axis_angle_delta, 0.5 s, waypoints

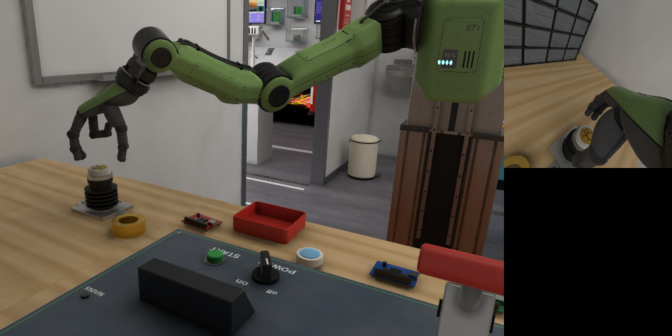R 634 -558 971, 10 5 -99, 39 -92 0, 66, tips 15 6 124, 23 87 125, 7 87 125, -10 40 66. Camera 1162 63 1185, -84 -46 -30, -49 87 2

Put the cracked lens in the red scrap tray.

position: -0.6 -1.4 -2.9; rotation: 0.13 -0.40 -0.91 6.1; gripper: 6.7; thumb: 0.0 -0.1 0.0; index: 0.0 0.0 0.0; middle: 0.0 0.1 0.0; ring: 0.0 0.0 0.0
